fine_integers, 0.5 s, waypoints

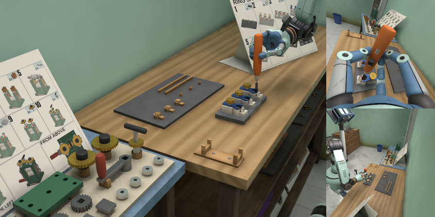R 377 -20 165, 32 94 -14, 93 -34 -12, 12, tips 0 -31 146, 6 3 143, -3 4 144. Base. Camera -14 1125 584, 48 -75 -46, -85 -53 -2
37697,-2026,16462,-16127,-10050,-12817,1198,0,-3055,14562,575,305,14293,-333,361,14449,0,0,0

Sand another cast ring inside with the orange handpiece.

37645,-2097,16484,-15814,-9745,-12960,2571,0,198,12916,-2478,-1493,11343,2882,-1637,10996,1,9,0
